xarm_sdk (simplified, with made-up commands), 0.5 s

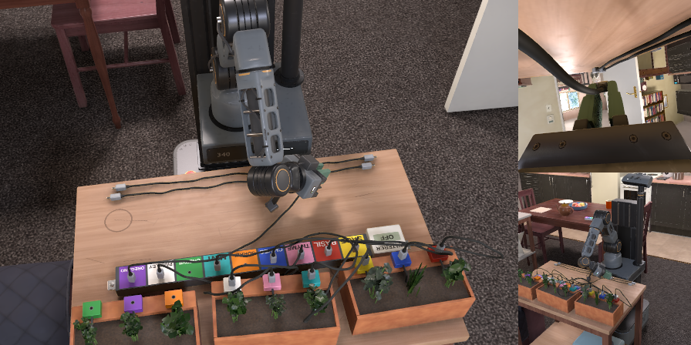R 392 167 820, -45 69 -56, -83 -55 -2, 12. Base. Camera 1196 -68 1886, -61 7 -79, 11 99 0
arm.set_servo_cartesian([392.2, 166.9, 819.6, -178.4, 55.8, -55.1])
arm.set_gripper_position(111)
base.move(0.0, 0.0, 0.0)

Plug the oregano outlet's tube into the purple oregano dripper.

arm.set_servo_cartesian([431.5, 103.8, 909.9, -173.7, 39.9, -46.2])
arm.set_gripper_position(3)
base.move(-0.1, 0.0, 0.0)
